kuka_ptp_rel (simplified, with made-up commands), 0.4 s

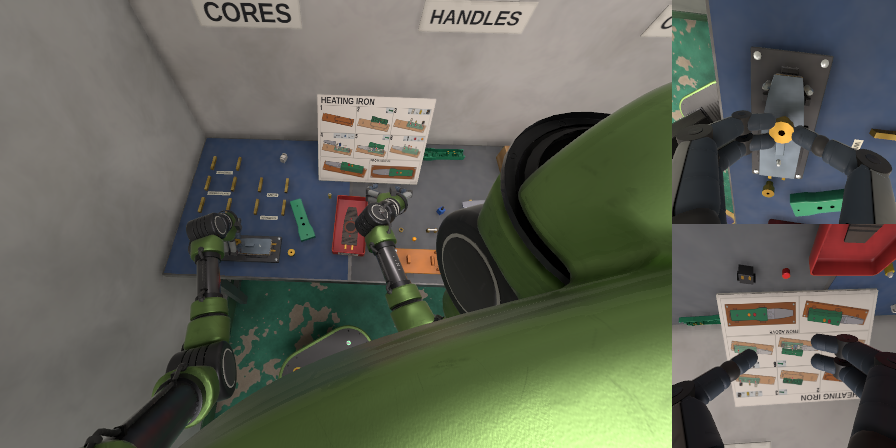R joints 13 -16 103 -63 -62 -36, 476 -430 150, 72 -39 -57, 46 89 -3, 53, tips 0 -36 133, 12 35 134, -12 35 134. L joints -14 12 74 12 -51 160, 576 80 56, -4 3 -100, 87 -50 -5, 15, tips 0 16 129, 12 -16 131, -12 -16 131. Torso joints 750. Base. Head -28 63. Camera 88 -31 945, 39 -21 -89, -48 -88 0

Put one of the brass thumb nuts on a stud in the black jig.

R: PTP_REL {A1 -0.02, A2 0.05, A3 -0.06, A4 0.00, A5 -0.02, A6 -0.01}
R: GRIP(53.5)
L: PTP_REL {A1 0.00, A2 0.23, A3 -1.20, A4 0.18, A5 0.93, A6 -0.27}
L: GRIP(0.2)
L: SET_thumb({thumb_x 0.0, thumb_y 1.4, thumb_z 0.6})
L: SET_index({index_x 0.0, index_y 1.1, index_z -1.2})
